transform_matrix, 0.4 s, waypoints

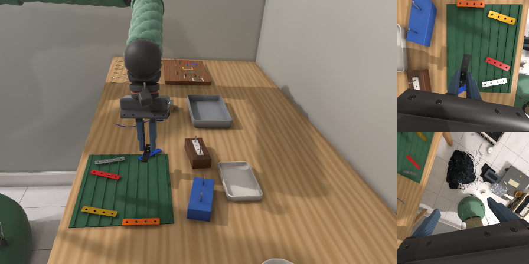R 641 19 268, 0 0 -100, 0 -100 0, 110. L 861 330 74, 21 -12 -97, -78 -62 -9, 15. Camera 1376 -110 498, -55 68 -49, 74 66 8
right matrix: 1.000 0.001 -0.003 0.641 0.001 -1.000 -0.003 0.019 -0.003 0.003 -1.000 0.268; gripper: 0.110
left matrix: 0.590 -0.781 0.205 0.861 -0.778 -0.618 -0.116 0.330 0.218 -0.091 -0.972 0.074; gripper: 0.015

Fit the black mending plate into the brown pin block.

right matrix: 1.000 0.001 -0.001 0.641 0.001 -1.000 -0.001 0.018 -0.001 0.001 -1.000 0.268
left matrix: 0.749 -0.629 0.208 0.888 -0.615 -0.777 -0.133 0.443 0.245 -0.029 -0.969 0.092; gripper: 0.000
